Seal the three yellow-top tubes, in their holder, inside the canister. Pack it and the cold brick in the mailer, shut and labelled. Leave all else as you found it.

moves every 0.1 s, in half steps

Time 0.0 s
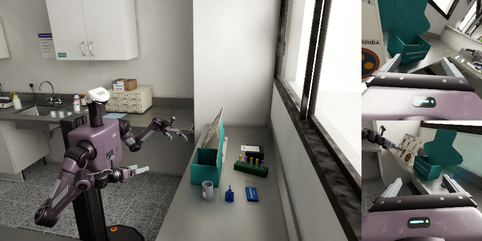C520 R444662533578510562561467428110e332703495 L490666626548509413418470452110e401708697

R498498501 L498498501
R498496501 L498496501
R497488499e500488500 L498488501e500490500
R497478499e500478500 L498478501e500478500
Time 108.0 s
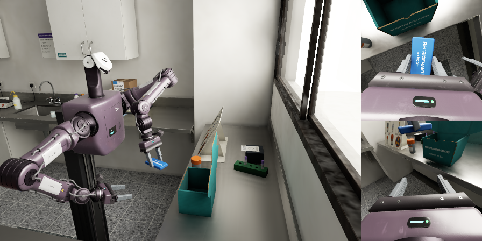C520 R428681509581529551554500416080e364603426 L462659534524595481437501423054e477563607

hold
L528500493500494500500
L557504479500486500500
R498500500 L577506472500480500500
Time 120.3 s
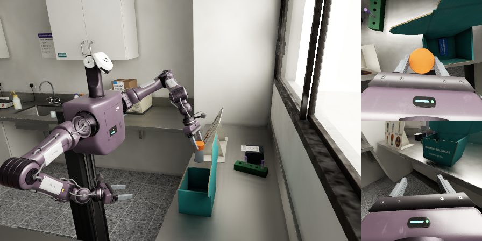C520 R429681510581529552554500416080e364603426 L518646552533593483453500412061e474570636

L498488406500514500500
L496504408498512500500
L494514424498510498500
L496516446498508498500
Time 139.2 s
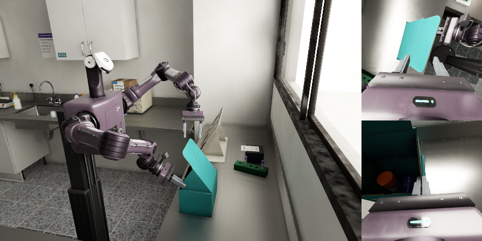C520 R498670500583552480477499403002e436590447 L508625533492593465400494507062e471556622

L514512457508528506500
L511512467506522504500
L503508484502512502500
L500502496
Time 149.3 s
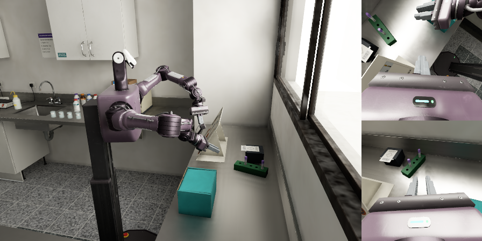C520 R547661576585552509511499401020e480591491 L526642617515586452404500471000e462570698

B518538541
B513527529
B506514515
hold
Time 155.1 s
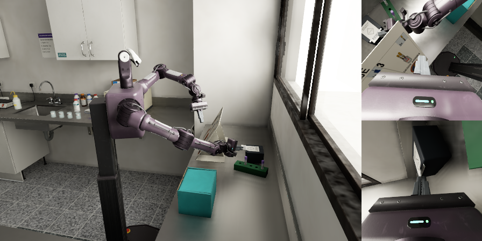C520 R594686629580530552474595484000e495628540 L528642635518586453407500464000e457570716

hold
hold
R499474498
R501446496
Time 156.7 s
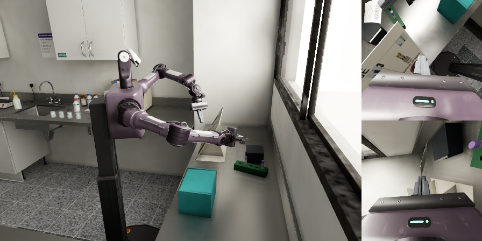C520 R580656608552531580483595474000e490607505 L528642635518587453407500464000e457570716

hold
hold
hold
hold
B499497498
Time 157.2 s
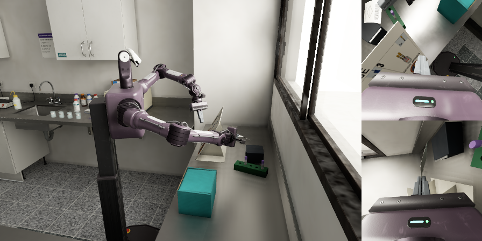C520 R580656609551530580484595474000e490607505 L528642635518587453407500464000e457570716

B497488491
B495475481
B492462471
B489453464
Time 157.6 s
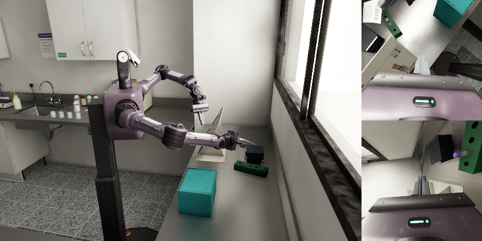C520 R579656592556531577482595475000e483607491 L528642620516586452405500469000e462570703

B487448460
B486446458
B486448460
B488454464
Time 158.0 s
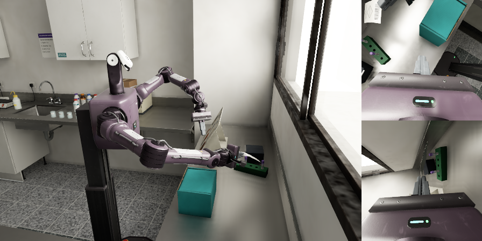C520 R572656543565530570479595478000e465607459 L525642578510587451402500481000e470570672

B491462470
B494473479
B497486489
hold
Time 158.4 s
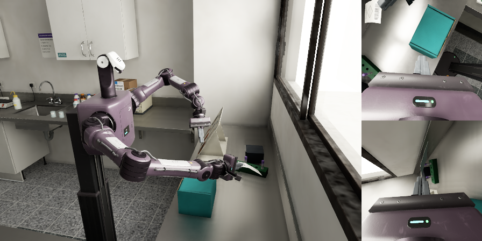C520 R566656519569530565478595480000e454607442 L521642557506587451401500487000e473570655

hold
hold
hold
hold
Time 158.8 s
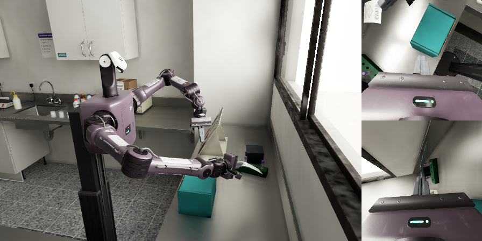C520 R567656522569531565478595479000e454607443 L522642560506586450401500487000e473570655

hold
hold
hold
hold
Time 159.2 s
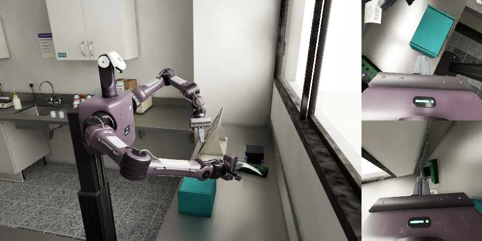C520 R566656520569530565478595479000e454607442 L522642558506587450401500487000e473570655

hold
R468496502500502500500
R436494501500506500500
R414494500498508500500
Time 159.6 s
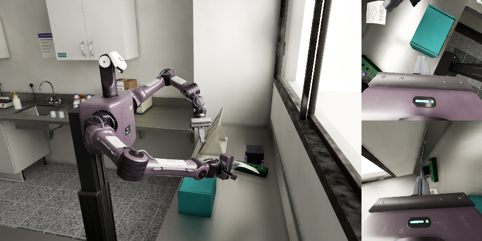C520 R560655521571531564477595480000e449606439 L522642559506586450401500487000e473570655

R404494501498508500500
R402494503500508500500e448494465
R404496505500508500500e447496469
R406498508500510500500e447502473
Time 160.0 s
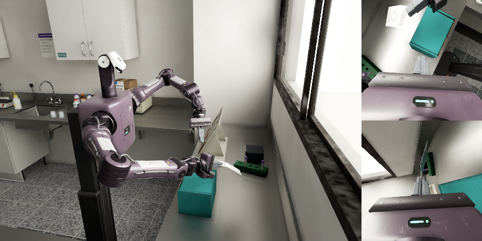C520 R539654521575531559476595480000e437605430 L521642559506587450401500487000e473570655

R406498506500510500500e451502480 L500502496
R404500503500510498500e447504479 L501520470500504500500
R402504501500508498500e449504484 L505538442500506500500
R404510495500508500500 L510552422500508500500
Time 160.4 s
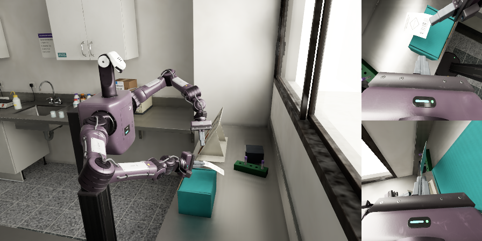C520 R518655522579531553475595482000e424606425 L522646552505587450401500490000e478570649

R410512492502506500500 L512556414500508500500
R424514490502504500500 L510550424500508500500
R442512491 L507538442500506498500
R466506498500502500500 L501520470
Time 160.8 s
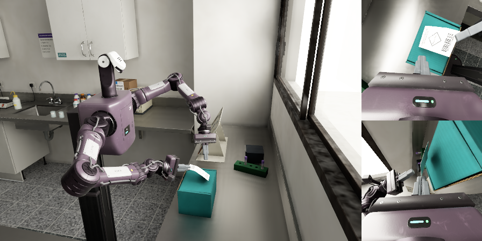C520 R502657520581531550474595484000e413606423 L525658536502587451400500496000e487574634

hold
L498498504498500500500
hold
hold
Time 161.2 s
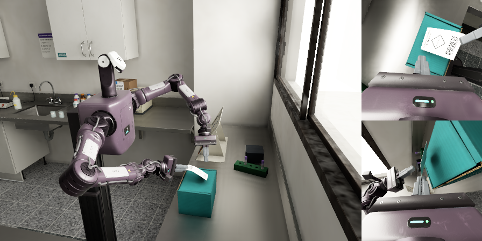C520 R500658520581531549474595484000e412607423 L525658535502587450400500496000e488575633

hold
L498498502
R496500502
L500498504
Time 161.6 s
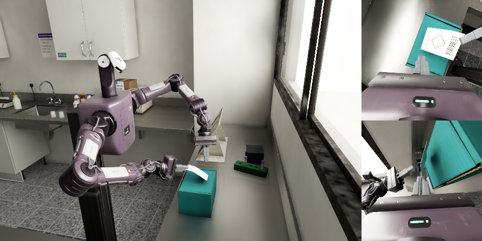C520 R500658520581531549474595484000e412607423 L525658535502587450400500496000e488575633

R498500502
hold
hold
R498526500500504500500
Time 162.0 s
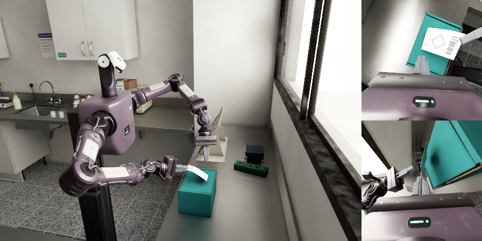C520 R501658520582531549474595484000e412607423 L526658535502587450400500496000e488575633

R496552498500508500500 L496500498
R494558500500508500500 L495508478
R494546502 L496516454500502500500
R496526502 L495524434
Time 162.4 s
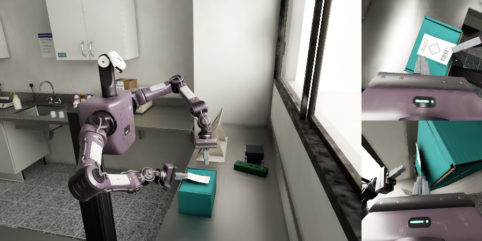C520 R500670520583531546473595485000e417613425 L525661528501587450400500497000e490576629

L491532428500502498500
R498500500 L491542439
L492548460
L495546482
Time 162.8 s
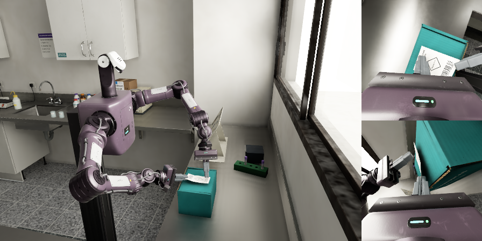C520 R500670519584531546473595486000e418614425 L524671516501587450400500498000e493582616

R498498504500500500516 L496536498
L498518504
L500506506500500500500
hold
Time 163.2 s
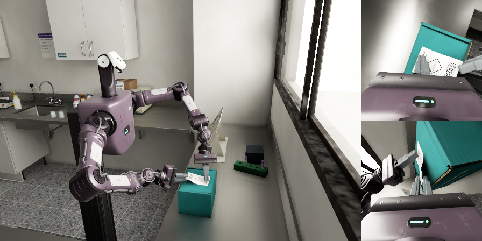C520 R500670520584531546473595486008e418614425 L524673515502586450400500498000e494584615

L500506504
hold
hold
hold
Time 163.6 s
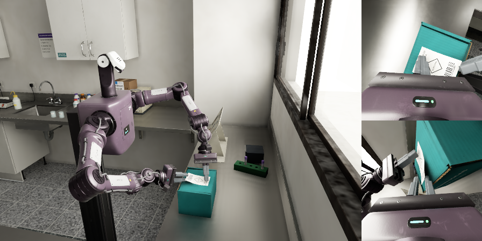C520 R500670519584531546473595486016e418614425 L524673515501586450400500498000e494585615

hold
hold
hold
hold
R500498504
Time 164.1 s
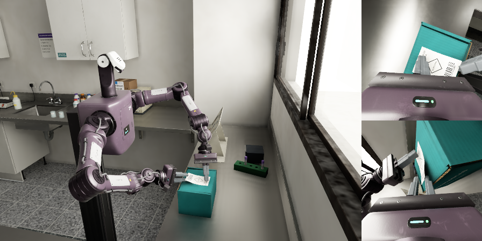C520 R500670519584531546473595486016e418614425 L524673515501586450400500498000e494585615

hold
hold
R500500502
hold
R488496493
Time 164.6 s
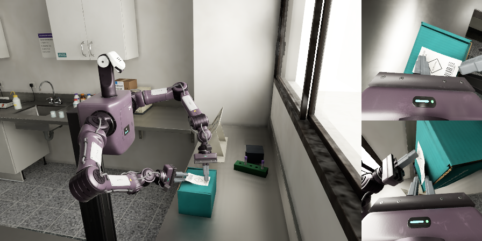C520 R500670520584531546473595486016e418614425 L524673515501586450400500498000e494585615

R469492482
R458484466498500500524
R460470448
R467462438 L494498506
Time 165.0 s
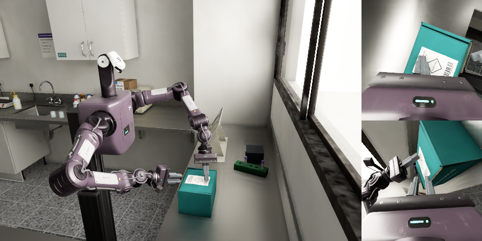C520 R493666512584531545473595485016e405607423 L524673515501586450400500498000e494585615

R473458437 L484486509
R479462445 L467480512e495482516
R482468459e423464514 L451488516e495484520
R487478475 L453504516
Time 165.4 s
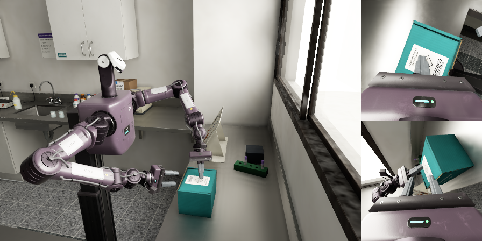C520 R488658499584531545473595485040e385595424 L516671517501587450400500498000e493582618

R494490490 L474518509
L492520504
L500512502
L494498504
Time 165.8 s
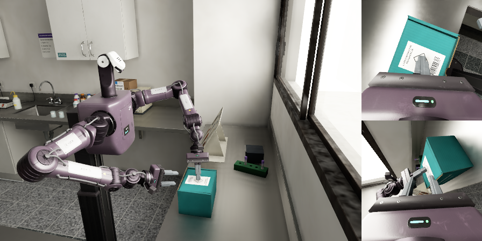C520 R487657498584531545473595485040e382594425 L514674518501586450400500498000e493583619

L484484507
L467478510
L453486514
L455506514
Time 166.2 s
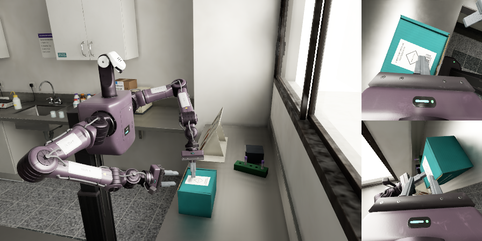C520 R487657498584531545473595485040e382594425 L507671520501587450400500498000e492581622

L476520509
L492522504
L498512500
L502492506500500500540
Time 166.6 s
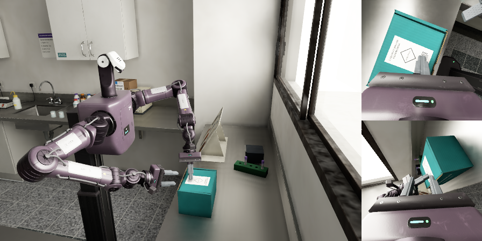C520 R487658498584531545473595485040e382594425 L505674520501587450400500498000e492583623

L503470514500500500540
L509450530500500500540
L513444555500500500540
L517444569500500500540
